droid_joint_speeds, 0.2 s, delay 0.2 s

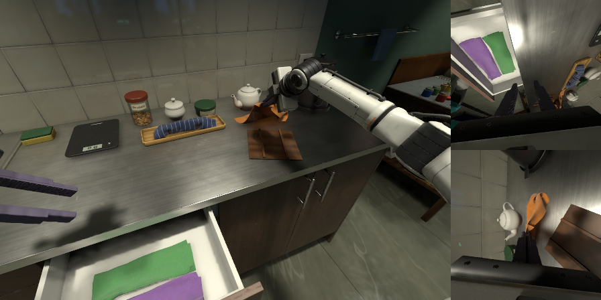R joints 73 48 -60 64 54 -53 114, 755 -446 1031, 76 -10 -64, -64 8 -77, 3. L joints 74 60 -63 106 105 -69 -52, 492 159 1042, 19 -61 -77, 97 0 24, 44. Torso joints 382. Base. Head -22 38. Camera 150 -32 1364, 73 -30 -62, -37 -93 0

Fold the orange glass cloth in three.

[0.31, 0.00, 0.09, 0.05, 0.09, -0.33, -0.12, 0.97, -0.12, -0.11, 0.07, -0.32, 0.35, 0.05, -0.35, 0.65, -0.002, 0.000, 0.000, 0.00, 0.00, 0.00]
